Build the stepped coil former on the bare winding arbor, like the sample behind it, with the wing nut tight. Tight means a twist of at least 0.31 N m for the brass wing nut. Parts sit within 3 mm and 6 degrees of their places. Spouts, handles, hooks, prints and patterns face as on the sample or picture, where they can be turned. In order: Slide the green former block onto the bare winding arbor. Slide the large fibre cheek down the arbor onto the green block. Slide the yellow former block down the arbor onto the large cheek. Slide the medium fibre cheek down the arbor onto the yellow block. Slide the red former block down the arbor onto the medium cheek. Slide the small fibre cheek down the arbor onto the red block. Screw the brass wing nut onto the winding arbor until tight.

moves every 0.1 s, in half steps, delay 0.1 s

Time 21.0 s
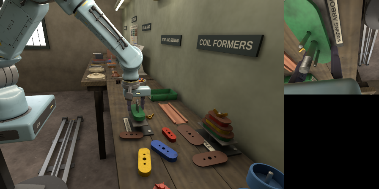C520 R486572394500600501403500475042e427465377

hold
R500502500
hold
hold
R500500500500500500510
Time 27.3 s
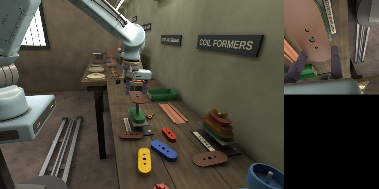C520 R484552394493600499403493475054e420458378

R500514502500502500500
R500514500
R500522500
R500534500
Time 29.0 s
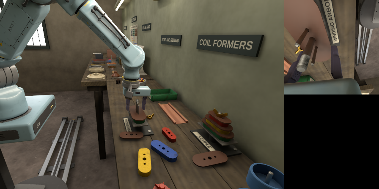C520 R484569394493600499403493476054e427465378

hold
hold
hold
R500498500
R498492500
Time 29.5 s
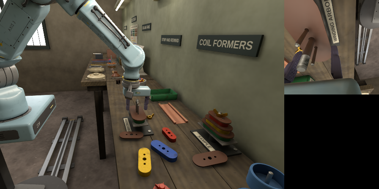C520 R484569394493600499403493476064e427465378

R500480486
R505468465500502500500
R512472438500504500500
R518486415500508498500
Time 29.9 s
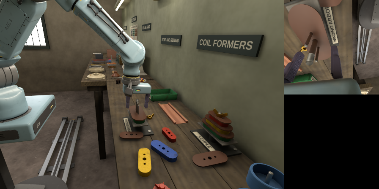C520 R485563387493600499403493477064e424463374

R521500402499512496500
R522506396499514496500
R520512398501514496479
R521520400501514496500
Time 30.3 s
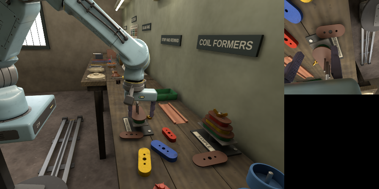C520 R490564365496600500401496487061e424467364

R521532402499514496500
R520544408499512496500
R518544423501510496500
R512536442502508498500
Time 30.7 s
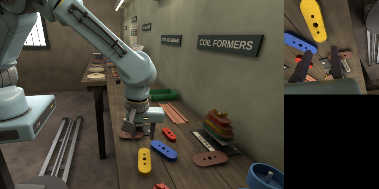C520 R494572347498600500400498495043e426474356

R509526460500506498500
R505516477
R503508490
hold
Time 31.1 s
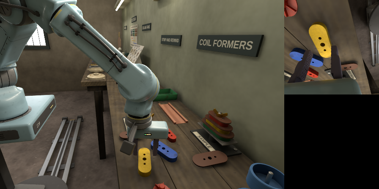C520 R495577340499600501400499499043e428480351

hold
hold
R500520502
R502540502
R502538500
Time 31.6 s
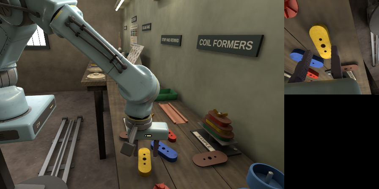C520 R495580340499600501400499498043e430482351

R500522500500500500460
R500510500500500500460
R500504500500500500460
R500500500500500500463
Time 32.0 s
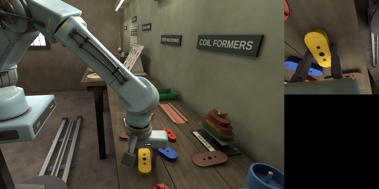C520 R496584340499600501400499499035e431484350

hold
hold
R500496500
R501480504
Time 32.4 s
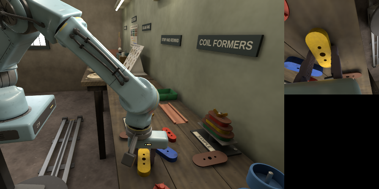C520 R496584340499600501400499499035e431484350

R498458514500498500500
R495432537500494500500
R490412560500490500500
R490404572500488500500
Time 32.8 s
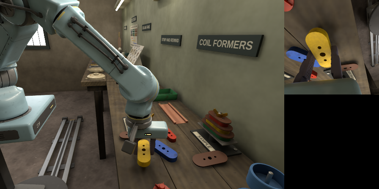C520 R495576343499600501400499496035e428478353

R489406578500486500500
R487414583500484500500
R486422589500484500500
R486452601500486502500
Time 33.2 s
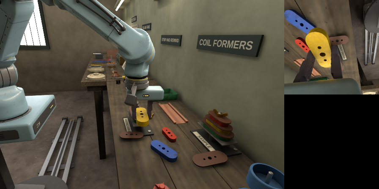C520 R492553362500600500401500484035e419462366

R485484607500488502500
R488506590502490500500
R491516566502492500500
R495516537
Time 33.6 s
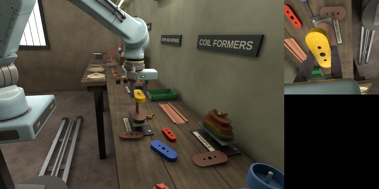C520 R489549381499600500403500476035e418458373

R497510521500498500500
R497502506
R500500502
hold
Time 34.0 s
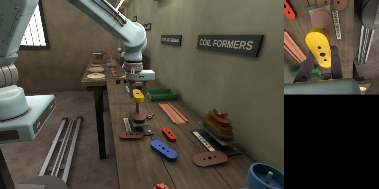C520 R488552387499600501403499474035e419459375

hold
R500506500
R500510500
R500514500498498502500
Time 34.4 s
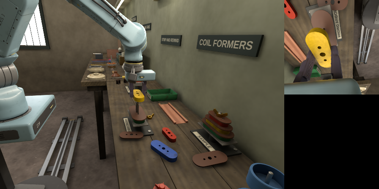C520 R489553387499600501403499474035e419459375

R500514500e507508493
R500524500500500500500
R500534498
R500548500
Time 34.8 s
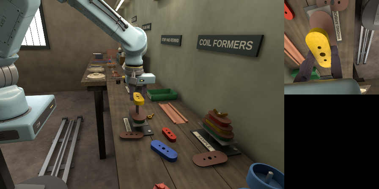C520 R488557387499600500403499474035e422461374

R500558500
R500546500
R500524500
R500508500
